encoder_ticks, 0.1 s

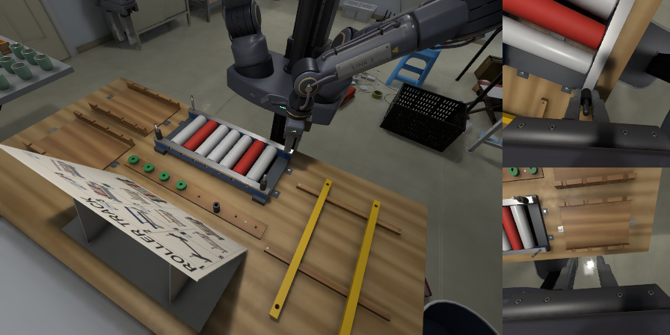R joints -17 14 -38 89 -11 73 -19, 423 -382 1061, 0 0 -100, 3 -100 0, 34. L joints 30 41 50 123 -64 58 -8, 370 157 872, 0 0 -100, -95 -32 0, 16. Torso joints 507. Camera 878 279 1372, -57 -27 -77, -50 86 7
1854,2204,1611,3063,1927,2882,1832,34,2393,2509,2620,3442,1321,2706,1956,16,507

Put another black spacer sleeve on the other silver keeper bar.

1854,2203,1611,3063,1926,2882,1832,34,2390,2510,2618,3452,1318,2700,1967,0,506
